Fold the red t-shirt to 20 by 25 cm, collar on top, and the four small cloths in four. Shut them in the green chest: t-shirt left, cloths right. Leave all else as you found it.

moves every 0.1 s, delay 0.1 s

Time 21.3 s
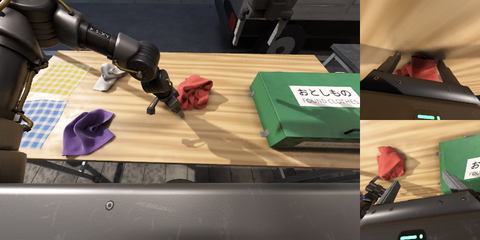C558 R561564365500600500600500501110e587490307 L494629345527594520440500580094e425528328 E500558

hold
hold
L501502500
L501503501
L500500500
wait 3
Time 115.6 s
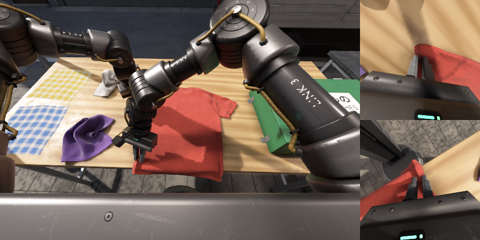C556 R461628289482589458406498535007e528533323 L445629366491598518589500545006e405533325 E500556

R505502498 L504503502
R503502498 L502503501
hold
hold
hold
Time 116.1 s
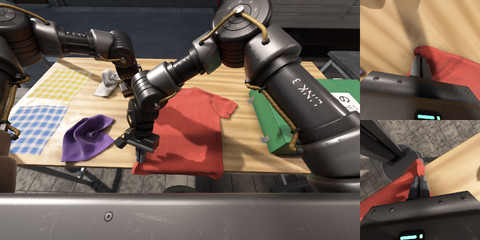C556 R462629289482589458406497535004e529533323 L446629367491598519589500545004e407534326 E500556

R502499500501499501500 L502496501500501500500
R503495500502498503500 L504488501500503500500
R505490500503497505500 L507478500500506500500
R507486500503496506500 L510472499500508500500
R509486499504495507500 L515472499500511501500
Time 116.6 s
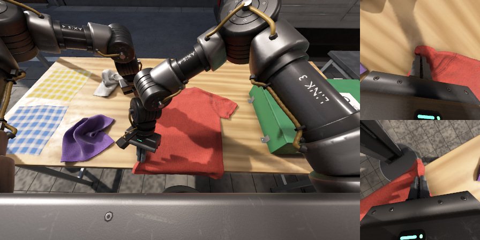C556 R463626288479589460406492532004e532531323 L448623367492598519592500540004e407531325 E500556

R509488499504495508500 L520476499501513502500
R510490499504496507500 L526480499501514504500
R511490500504496507500 L531480499501514504500
R512491500504496507500 L535483499500514504500
R513493500503496508500 L537485499500515504500e536485501
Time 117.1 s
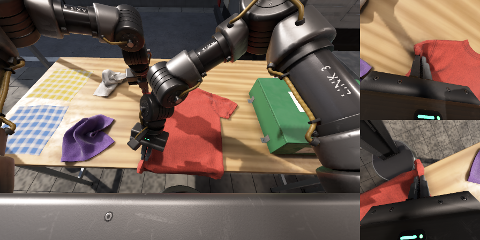C556 R468620288470589464405478523004e541526325 L460612366492597522598504518004e415522325 E500556

R513496499503496508500 L538490499501515505500
R513498500504496507500 L537493499501515505500
R513499499504496508500 L537499498500515505500
R513500500504497509500e522502503 L535503498498514505500
R514502499504497509500e524507504 L535508499498514506500
